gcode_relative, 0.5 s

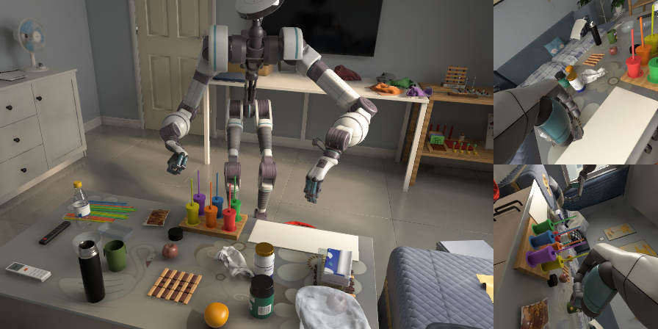R 526 -394 186, 65 -26 -72, 65 68 34, 0, tips 24 48 133, 28 66 136, 9 54 93. L 799 209 219, 0 0 -100, -77 64 0, 21, tips 21 -37 153, 30 -79 155, 6 -79 155. Camera 2145 -167 967, -91 7 -41, 6 100 3

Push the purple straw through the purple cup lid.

T1 G91 G1 X7.0 Y-49.8 Z-34.6 A9.4 B8.9 C-13.8 S0.0
T1 M100 (middle) 0.0 -0.1 -5.0
T2 G91 G1 X0.0 Y0.0 Z0.0 A0.0 B0.0 C0.0 S21.7
